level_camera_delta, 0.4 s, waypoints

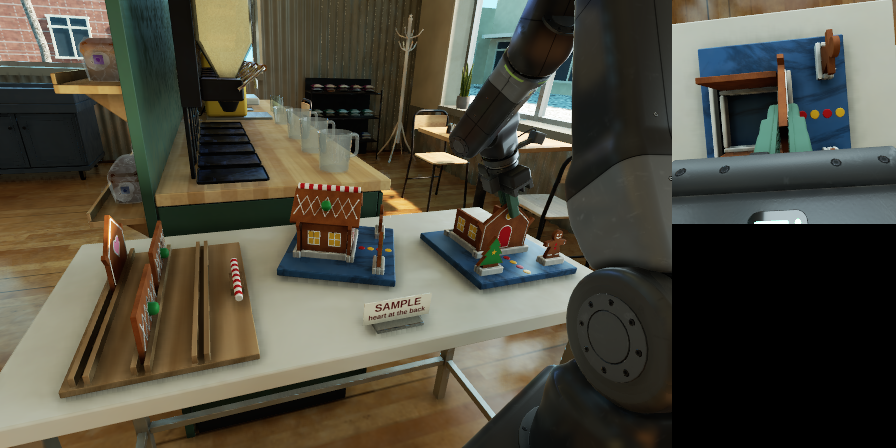R 409 300 781, 43 89 14, 30 1 -95, 8. Base. Camera 429, 1 41 91, 100 -4 0

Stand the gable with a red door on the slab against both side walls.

R500500500499499499519 B500500500
